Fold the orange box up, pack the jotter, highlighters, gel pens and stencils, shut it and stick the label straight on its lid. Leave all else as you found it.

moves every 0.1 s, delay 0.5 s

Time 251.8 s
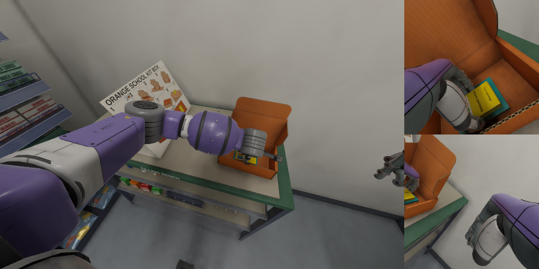C546 R612577291500598521500479598000t521544580i517548625m506543575r490540566e617507189 L550620336500600500464500407048t515489624i521425626m504426626r487426621e466559320 E520546

Lt500501500i500494500
Lt500498500m500496500
L500500500t500497500
Lm500498500
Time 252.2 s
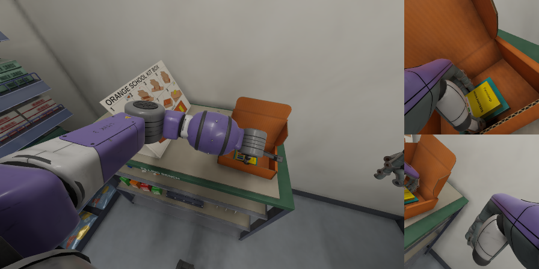C546 R612577291500598521500479598000t521544580i517548625m506543575r490540566e617507189 L550620336500600500464500407053t515491624i521423626m504423626r487423621e466559320 E520546

hold
Lm500500499
Lm500501500
L500496500
L499476498
L497454493
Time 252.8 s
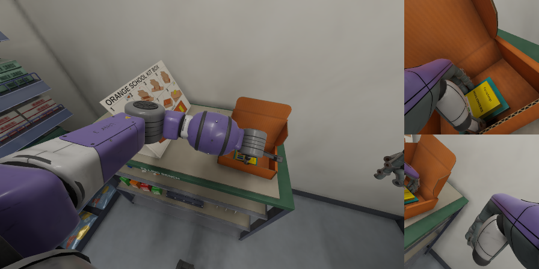C546 R612577291500598521500479598000t521544580i517548625m506543575r490540566e617507189 L550621336500600500464500407061t515491624i521416626m504415625r487415621e466559320 E520546

L487450482e489476508
L476462472e483481507
L462475473e470488505
L451486480e458494501
L444493496e446494497
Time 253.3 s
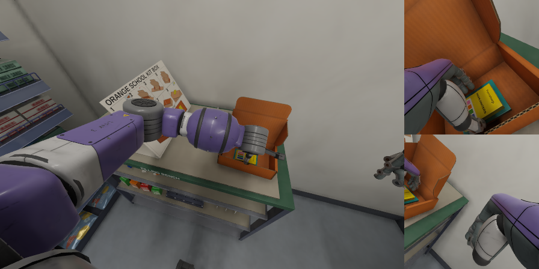C546 R612577291500598521500479598000t521544580i517548625m506543575r490540566e617507189 L550614336500600500465500406060t515491624i521416626m504416625r487415621e466557321 E520546

L442497511e439492492
L441499518e434490486
L443494519500501500500e436487480
L453476519503506498500e439480476
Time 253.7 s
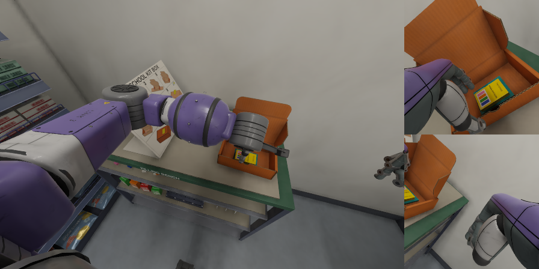C546 R612577291500598521500479598000t521544580i517548625m506543575r490540566e617507189 L538599326501600501464501407060t515491624i521416626m504416625r487415621e458549324 E520546

L462456519506511496500e442474472
L468445519508514494500e447473467
L468444519509514494500e450476462
L468443519509514494500
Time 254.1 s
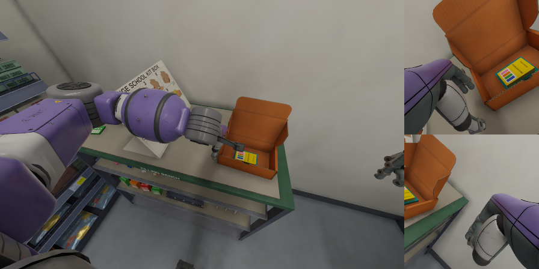C546 R612577291500598521500479598000t521544580i517548625m506543575r490540566e617507189 L514598330501600501464501407060t515491624i521416626m504416625r487415621e433546320 E520546

L468443519509515494500
L469446520509515494500
L468444520509514493500
L470447519508513494500
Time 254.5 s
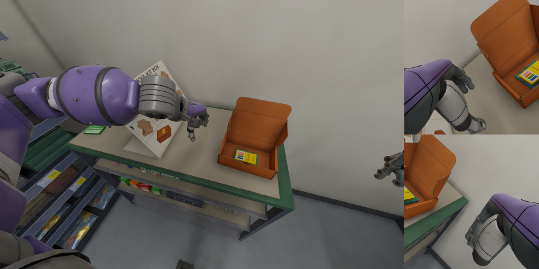C546 R612577291500598521500479598000t521544580i517548625m506543575r490540566e617507189 L498580338508599509450512414060t515491624i521416626m504416625r487415621e409537309 E520546

L474454516508512495500
L485474509505508497500
hold
L500500500
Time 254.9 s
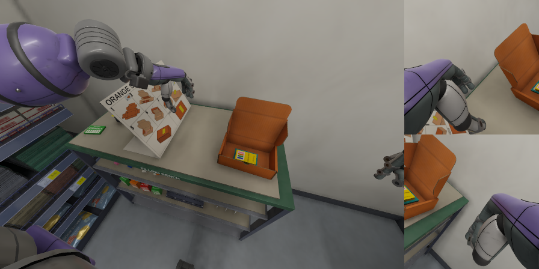C546 R612577291500598521500479598000t521544580i517548625m506543575r490540566e617507189 L486556347520596519436528429060t515491624i521416626m504416625r487415621e393530293 E520546

hold
hold
B500502499
B499504498
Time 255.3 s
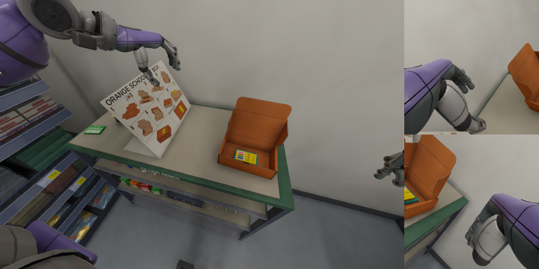C546 R612577291500598521500479598000t521544580i517548625m506543575r490540566e617507189 L477540352529593524429538441060t515491624i521416626m504416625r487415621e389529285 E520546

B498507496
B497510494
B496513492
B496516490
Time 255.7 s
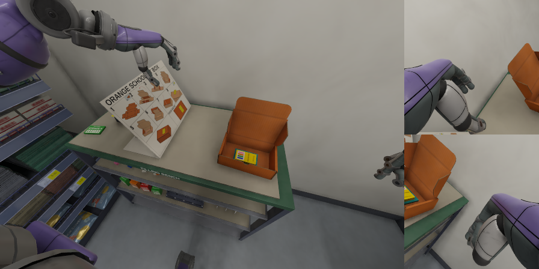C546 R612577291500598521500479598000t521544580i517548625m506543575r490540566e617507189 L477540352529593524429538441060t515491624i521416626m504416625r487415621e388529285 E520546

B495519489
B495521487
B494523486
B493526484
